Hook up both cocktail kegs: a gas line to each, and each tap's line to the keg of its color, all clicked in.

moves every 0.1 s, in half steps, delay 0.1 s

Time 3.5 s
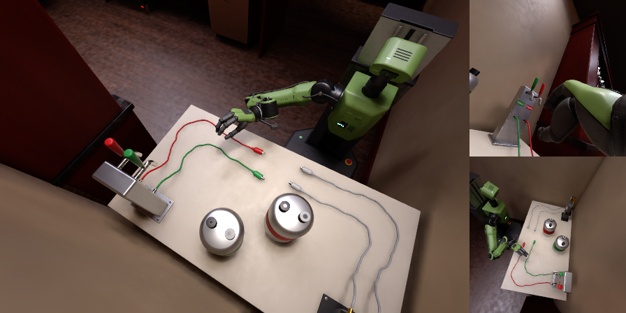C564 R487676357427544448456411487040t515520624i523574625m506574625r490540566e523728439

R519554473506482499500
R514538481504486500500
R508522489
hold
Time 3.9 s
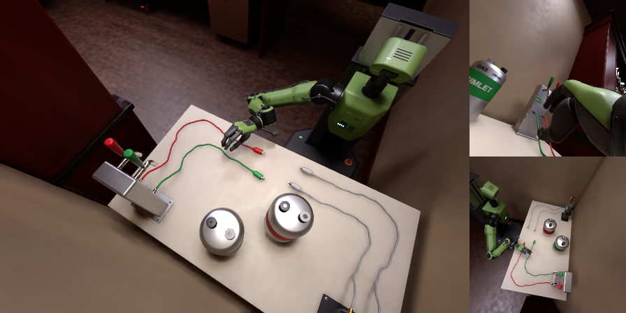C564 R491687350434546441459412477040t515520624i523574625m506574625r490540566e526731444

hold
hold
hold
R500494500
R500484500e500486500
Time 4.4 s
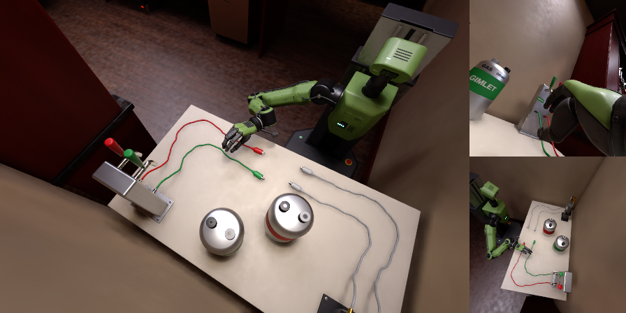C564 R492688350435547440459412476040t515520624i523574625m506574625r490540566e526731445

R500474500e501470502
R500462500e500462500
R500454500e500460496
R500444500e500458491
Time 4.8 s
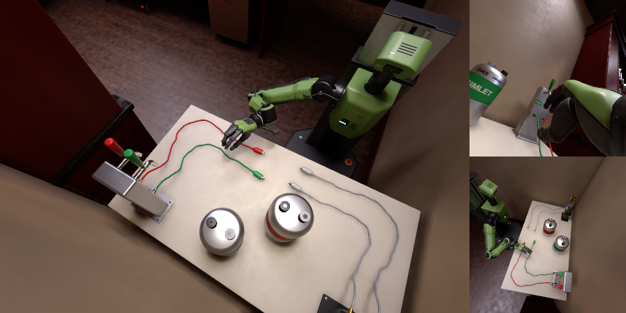C564 R492682350435547440459412476040t515520624i523574625m506574625r490540566e526727445

R502444499e499456494
R502448499e501454497
R500450500e499454498
R500452500e500454500
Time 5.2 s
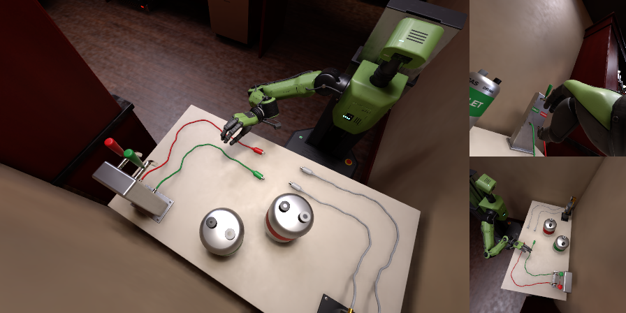C564 R492671350434546440459412477040t515520624i523574625m506574625r490540566e526717444

R500452500e500454500
R500450500e499454498
R500450500e499454498
R500452500e500454500
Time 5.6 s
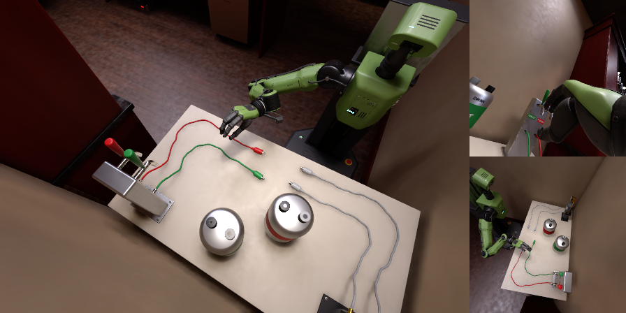C564 R492661350434546440459412477040t515520624i523574625m506574625r490540566e526707444

R500454500e501454502
R500452500e500454500
R500452500e500454500
R500450500e499454498
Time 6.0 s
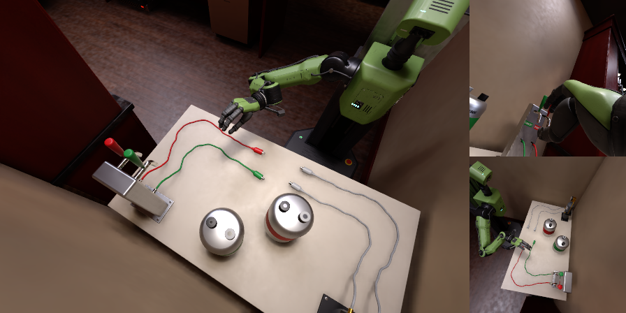C564 R492651350434546440459412477040t515520624i523574625m506574625r490540566e526697444

R500450500e499454498
R500452500e500454500
R500456500e501454502
R500460500e501454506
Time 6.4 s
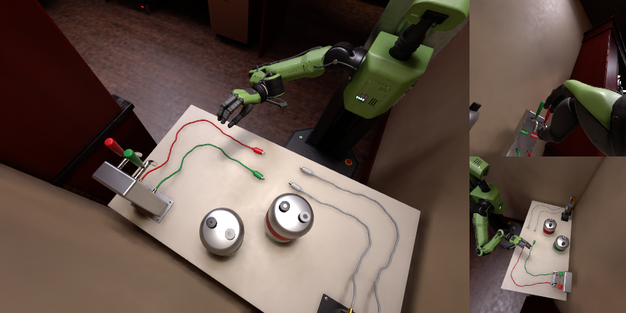C564 R492640350434546441459412477040t515520624i523574625m506574625r490540566e526684444

R500470500e501460506
R500482500e500476504
Re501492502
hold
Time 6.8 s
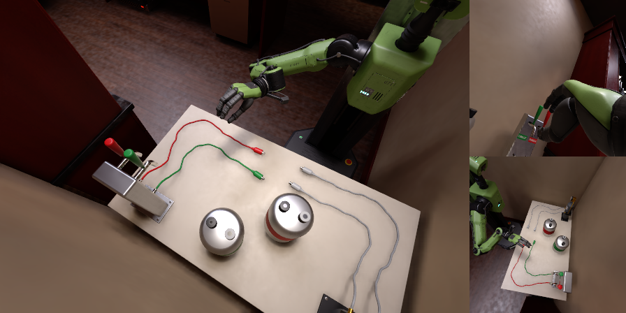C564 R492636350435547440459412476040t515520624i523574625m506574625r490540566e526679445

hold
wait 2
R500492500e500492500
R500482500e500482500
R502470499e500470500
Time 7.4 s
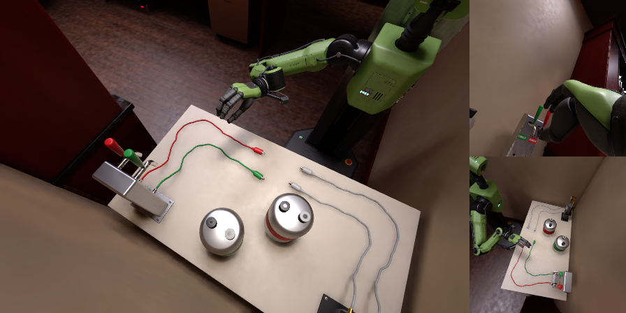C564 R492636350435547440459412476040t515520624i523574625m506574625r490540566e526679445

R502460499e501462497
R502450499e500458496
R500442500e498456492
R500444500e499454494
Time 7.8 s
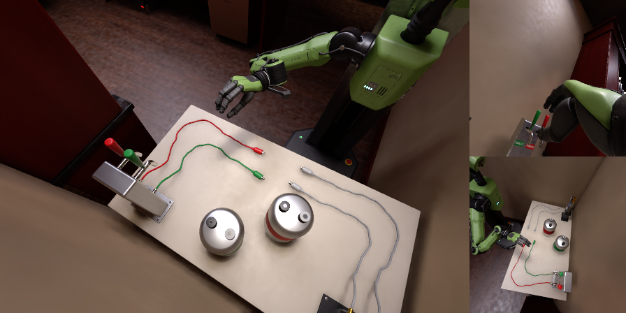C564 R492628350435547440459412476040t515520624i523574625m506574625r490540566e526671445

R500448500e499454498
R500452500e500454500
R500450500e499454498
R500452500e499454498
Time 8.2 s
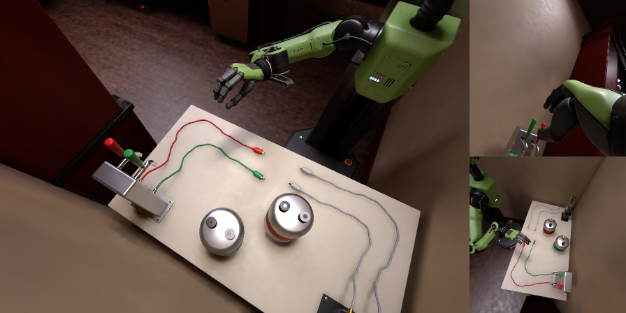C564 R492617350434546440459412477040t515520624i523574625m506574625r490540566e526661444

R500452500e500454500
R500454500e500454500
R500450500e499454498
R500452500e500454500
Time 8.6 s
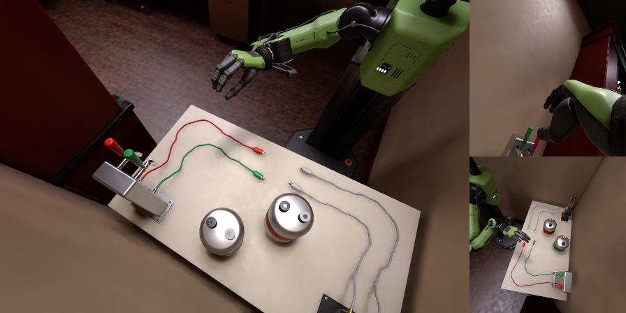C564 R492607350434546441459412477040t515520624i523574625m506574625r490540566e526651444

R502452499e499454498
R500452500e500454500
R500450500e499454498
R500452500e500454500
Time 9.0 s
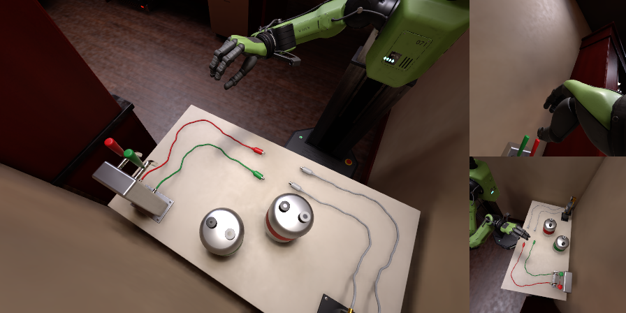C564 R492597350434546440459412477040t515520624i523574625m506574625r490540566e526641444

R500450500e499454498
R500454500e501454502
R500462500e501452506
R500474500e502464508
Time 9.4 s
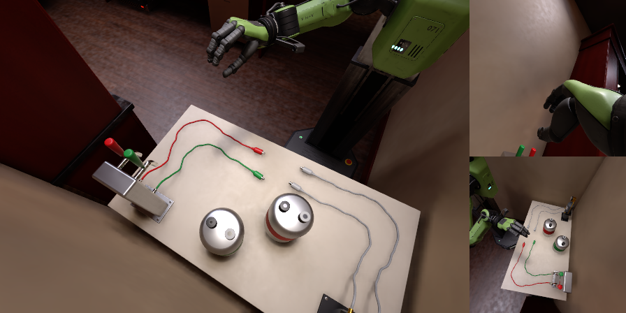C564 R492587350434546440459412477040t515520624i523574625m506574625r490540566e526631444

R500486500e500482504
Re500496500
hold
hold
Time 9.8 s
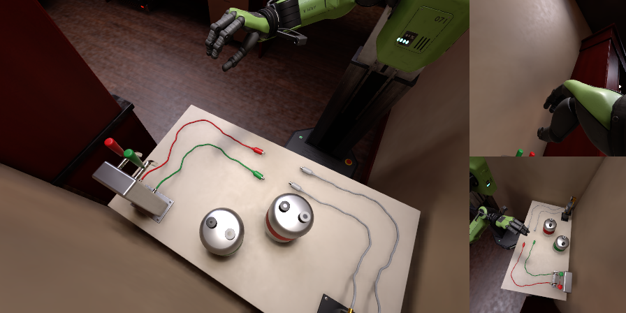C564 R492584350435547440459412476040t515520624i523574625m506574625r490540566e526627445

hold
B499500500
B490500501
B475500503
B461500506
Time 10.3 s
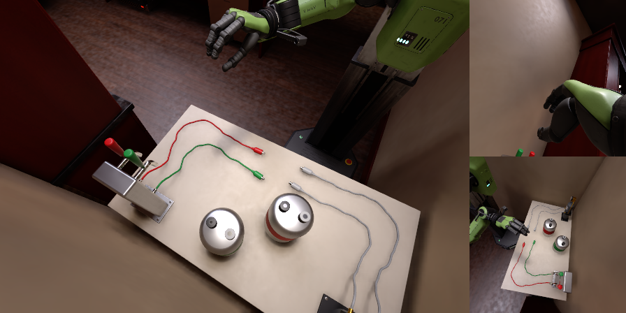C564 R492584350435547440459412476040t515520624i523574625m506574625r490540566e527627446

B456500507
B463500506
B478500503
B493500505
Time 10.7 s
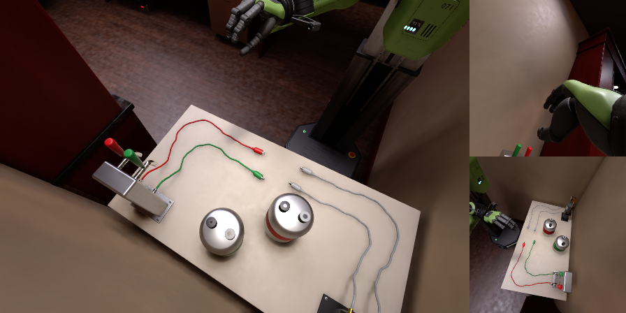C564 R503583364436546439460412476040t515520624i523574625m506574625r490540566e535627458

B501500513
B502500525
R504498500 B501500538
R507496501 B500500550
